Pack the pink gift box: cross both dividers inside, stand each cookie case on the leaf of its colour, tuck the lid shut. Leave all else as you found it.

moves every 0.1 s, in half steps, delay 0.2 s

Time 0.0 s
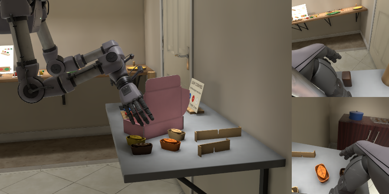C513 R499588560550586502506498400096t515488623i526605624m505606625r484606622l460602603e395561558 L467589728535592519550499413096t515512623i526395624m505394625r484394622l460398603e381556695

hold
L497496503
L495488509503502500500
L490478516504504501500
L488472522507506501500
L485464527507506501500
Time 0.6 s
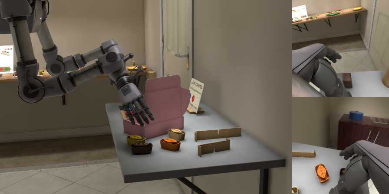C513 R499588560550586502506498400096t515488623i526605624m505606625r484606622l460602603e395561558 L466586730535591520548501413096t515512623i526395624m505394625r484394622l460398603e380556697

L481458532509508503500
L481458532510508501500
L484464526509506503500
L489476517504504501500
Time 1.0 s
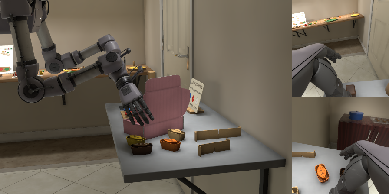C513 R499588560550586502506499400096t515488623i526605624m505606625r484606622l460602603e395561558 L462578736535590524544507410096t515512623i526395624m505394625r484394622l460398603e376553705

L497488509503502500500
hold
hold
hold
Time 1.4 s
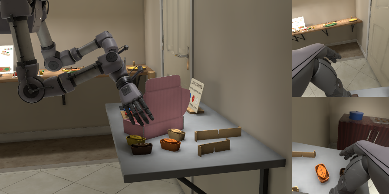C513 R499588560550586502506498400096t515488623i526605624m505606625r484606622l460602603e395561558 L461575739535590526542509410096t515512623i526395624m505394625r484394622l460398603e374552709

R500496500 L500496500
R500482500e500482500 L500484500e500482500
R500466500e500464500 L500466500e500464500
R501452501e500454500 L500450500e500452503
